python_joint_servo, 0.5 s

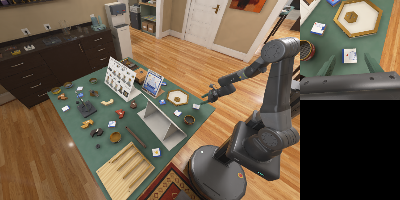R joints 126 43 100 69 29 70, -157 -431 925, 13 -58 -80, -97 -24 1, 74. Torso joints 529. Base. Camera 698 -353 1728, -54 -41 -73, -60 80 -1
arm.servo_j([2.195, 0.749, 1.741, 1.205, 0.500, 1.222])
arm.gripper.move(0.074)
torso.move(0.529)
base.move(0.000, 0.000, 0.000)

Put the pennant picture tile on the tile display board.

arm.servo_j([2.163, 0.769, 1.736, 1.092, 0.440, 1.391])
